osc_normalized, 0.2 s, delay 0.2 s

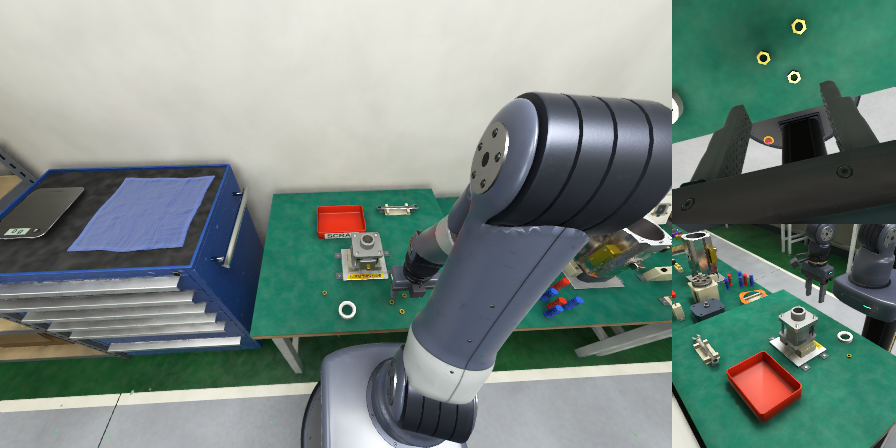R 298 -59 104, 1 0 -100, 0 -100 0, 56. Base. Head -3 50. Camera 17 149 753, 64 -3 -77, -5 -100 0

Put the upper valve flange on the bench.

[0.204, 0.115, 0.141, -0.003, -0.002, 0.001, -0.90, 0.000, 0.000, 0.000, 0.000, 0.000]
